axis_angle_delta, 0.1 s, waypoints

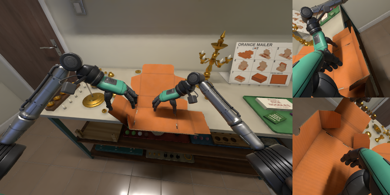R 523 -39 875, 0 0 -100, 10 99 0, 88, tips 15 -5 125, 21 98 125, 4 98 126, -12 99 122, -28 99 105. L 430 148 981, 2 -4 -100, -22 97 -4, 78, tips 15 0 125, 20 -93 126, 4 -94 125, -12 -94 122, -28 -95 107. Base. Head 7 33. Camera 150 10 1288, 74 10 -66, 11 -99 -2

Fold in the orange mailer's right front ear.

right position: -0.6 -1.9 2.1; rotation: 0.01 0.92 0.39 0.3; gripper: 7.9; thumb: 0.0 0.7 0.0; index: 0.0 -0.7 0.0; middle: 0.0 -0.6 0.0; ring: 0.0 -0.7 0.0; little: 0.1 -0.4 0.2
left position: 1.8 -2.2 -1.0; gripper: 7.4; thumb: 0.0 -0.4 0.0; index: 0.1 0.0 0.0; middle: 0.0 0.2 0.0; ring: 0.0 0.2 0.0; little: 0.0 0.1 0.1
base: 0.0 0.0 0.0
head: -0.6 0.2
